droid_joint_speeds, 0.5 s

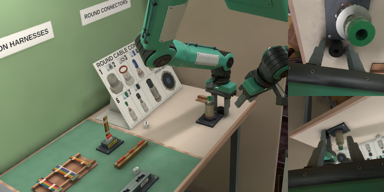R joints -8 28 -79 119 -36 -85 81, 210 -58 955, 56 0 -83, 0 100 0, 45. L joints 37 -3 -96 62 41 -67 1, 389 -120 820, -1 0 -100, 98 22 -1, 43. Torso joints 945. Base. Camera -498 709 1528, 78 -43 -46, -52 -85 -9

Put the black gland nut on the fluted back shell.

[0.00, 0.00, 0.00, 0.00, 0.00, 0.00, 0.00, 0.59, 0.00, 0.01, 0.00, 0.01, -0.01, 0.01, 0.01, 0.81, 0.000, 0.000, 0.000, 0.000]
